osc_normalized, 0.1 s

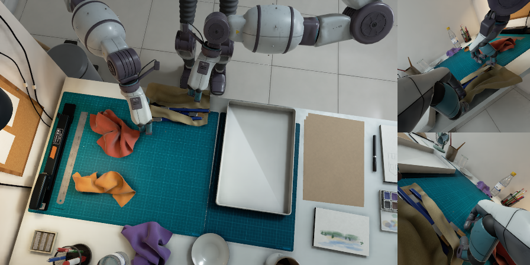R 596 -152 6, 0 -1 -100, 95 32 0, 9, tips 24 37 133, 26 79 135, 8 55 93. L 466 12 47, 3 -7 -100, -99 11 -3, 0, tips 22 -50 151, 29 -69 154, 6 -69 153. Base. Camera 924 78 1038, -29 -3 -96, -14 99 1

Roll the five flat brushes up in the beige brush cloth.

[0.000, 0.000, 0.000, 0.000, 0.000, 0.000, 0.82, 0.000, -0.006, 0.004, 0.000, 0.000, 0.000, 0.000, 0.000, 0.000, 0.000, 0.000, 0.000, 0.000, 0.000, 0.000, 1.00, 0.000, 0.000, 0.000, 0.000, 0.000, 0.000, 0.000, 0.000, 0.000, 0.000, 0.000, 0.000]
